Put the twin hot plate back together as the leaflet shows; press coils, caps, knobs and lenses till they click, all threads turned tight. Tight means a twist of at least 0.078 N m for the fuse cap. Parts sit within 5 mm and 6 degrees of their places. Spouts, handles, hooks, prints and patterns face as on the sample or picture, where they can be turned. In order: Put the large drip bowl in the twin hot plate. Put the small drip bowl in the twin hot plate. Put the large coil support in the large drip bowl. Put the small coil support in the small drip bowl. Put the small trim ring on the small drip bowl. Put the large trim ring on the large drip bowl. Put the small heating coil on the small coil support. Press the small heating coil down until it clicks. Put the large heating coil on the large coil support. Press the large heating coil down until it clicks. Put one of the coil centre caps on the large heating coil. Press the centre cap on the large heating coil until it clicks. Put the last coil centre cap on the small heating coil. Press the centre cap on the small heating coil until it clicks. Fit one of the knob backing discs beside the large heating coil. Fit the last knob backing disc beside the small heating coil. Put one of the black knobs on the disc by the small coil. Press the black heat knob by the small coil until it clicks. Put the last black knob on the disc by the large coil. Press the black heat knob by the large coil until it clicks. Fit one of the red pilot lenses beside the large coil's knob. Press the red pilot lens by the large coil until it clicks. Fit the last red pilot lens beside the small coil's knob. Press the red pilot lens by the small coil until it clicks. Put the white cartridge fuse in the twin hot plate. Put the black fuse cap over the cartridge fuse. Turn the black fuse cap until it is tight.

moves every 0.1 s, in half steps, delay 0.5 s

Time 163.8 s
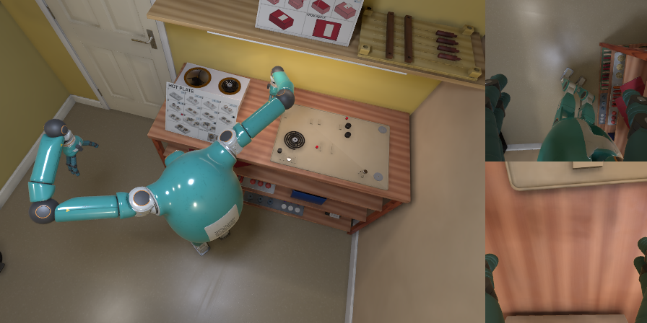C562 R554843536500600500473500404126t500415639i512585640m488585640e556758466 L334780396500600501538499592126t500575645i512426647m488426647e330749325

B520521436
B522522430
B524523428
B524523429
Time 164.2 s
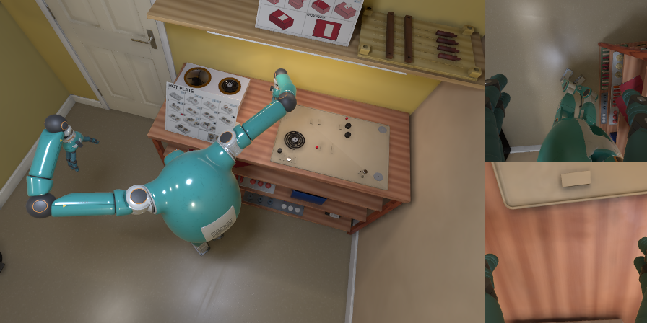C562 R559843530500600500468500405126t500415639i512585640m488585640e557758462 L332780403500600501544499590126t500575645i512426647m488426647e326749331

B522522432
B520520438
B517517448
R502502499 B513513460
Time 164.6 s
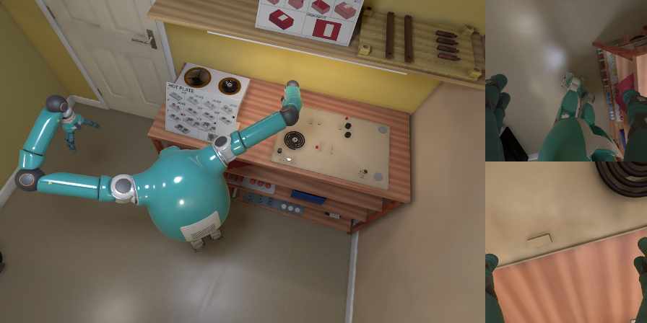C562 R574843508500600500450500414126t500415639i512585640m488585640e559758442 L326780427501600501560499580126t500575645i512426647m488426647e307749356

B508508474
hold
hold
hold
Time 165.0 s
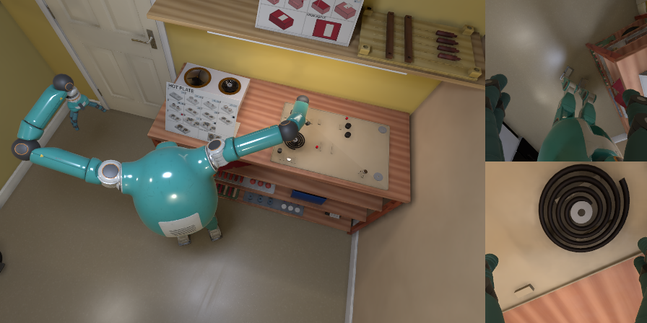C562 R584843483500600500434500425126t500415639i512585640m488585640e556758421 L325780453501600500575499566126t500575645i512426647m488426647e292749388

hold
hold
R500512502
R500528500500500502500
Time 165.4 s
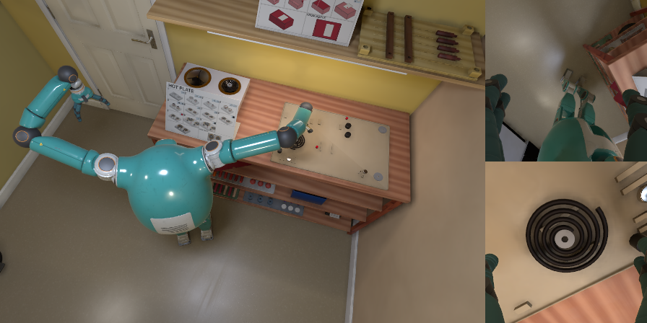C562 R586843475500600500429500430126t500415639i512585640m488585640e554758413 L326780462501600500579499561126t500575645i512426647m488426647e288749403

R502540498
R502542500500500502500
R500536500500500502500
R500526500
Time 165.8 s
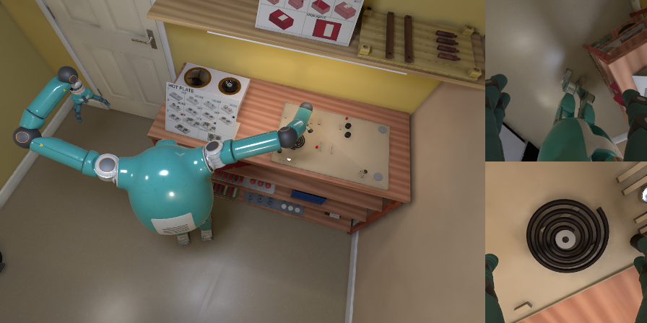C562 R587844475500600500429500429126t500415639i512585640m488585640e554758413 L326780461501600500579499562126t500575645i512426647m488426647e289749402

R500516500
R500510500
R500506500
hold
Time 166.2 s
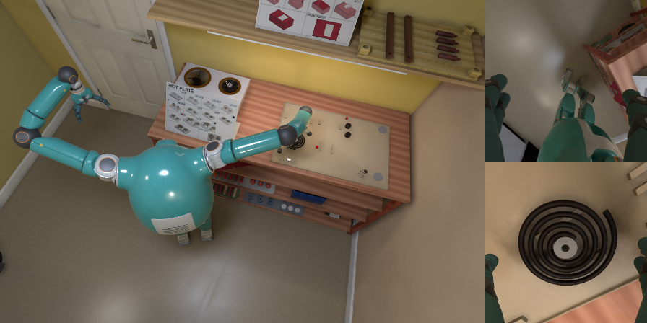C562 R587852475498600499429498429126t500415639i512585640m488585640e554760417 L326780461501600500579499561126t500575645i512426647m488426647e289749402

hold
hold
R500504498t500507504i500492505m500491505
R502506498t500510506i500488506m500488506
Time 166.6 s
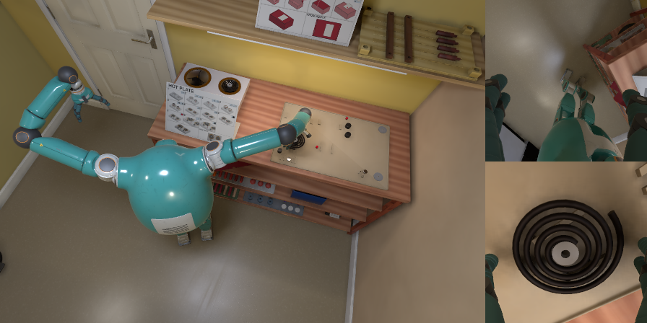C562 R587855475498600500429498430126t500415639i512585640m488585640e554761419 L326780461501600500579499561126t500575645i512426647m488426647e288749402

Rt500510506i500488506m500488506
Rt500508503i500489503m500490503
Rt500507501i500492501m500492501
Rt500499499i500498501m500499500
Rt500500501i500496503m500497502
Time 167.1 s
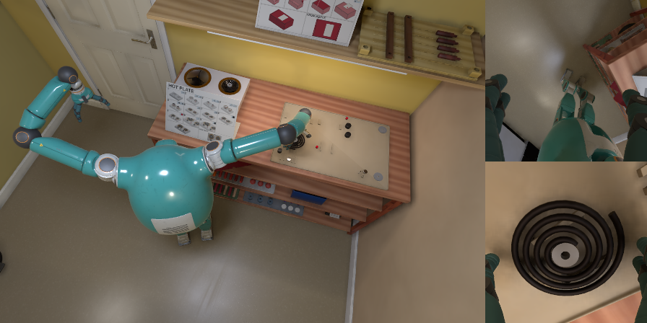C562 R587856475498600500429498430126t500418641i512582642m488581642e554761419 L326780461501600500579499561126t500575645i512426647m488426647e288749402

Rt500507503i500492503m500493503
Rt500512505i500488504m500489504
Ri500490503m500491503
Rt500516506i500487502m500488502
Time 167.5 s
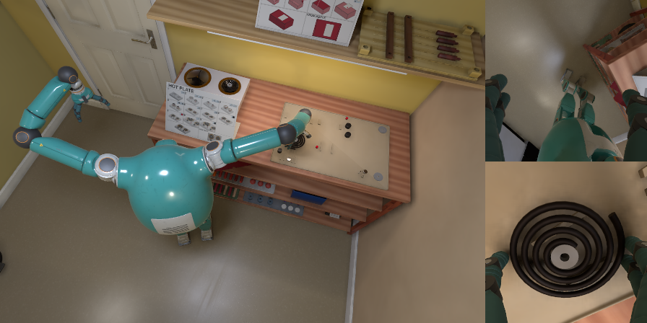C562 R587856475498600500429498430126t500424644i512572645m488571646e554761419 L326780461501600500579499561126t500575645i512426647m488426647e288749402

R500502500
hold
Rt500515505
hold
hold
